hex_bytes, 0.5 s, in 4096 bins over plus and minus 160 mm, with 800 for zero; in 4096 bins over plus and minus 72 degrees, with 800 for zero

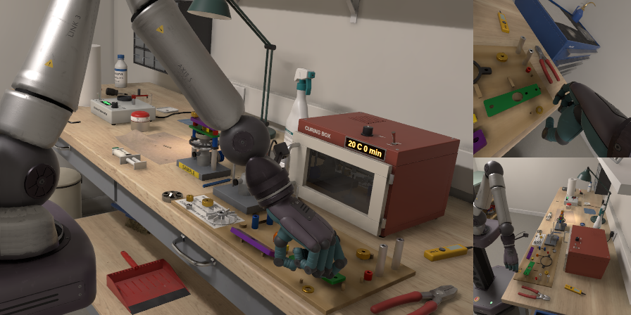R 137 414 694, 0 100 1, 92 0 -39, 17, tips 17 24 106, 17 69 107, 6 44 74, -10 40 66, -22 39 59. Base. Camera 456, 2 31 95, 100 -7 0

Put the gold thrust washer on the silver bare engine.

835804854800800800D1C800800800800800800800800800800800800800800800800800800
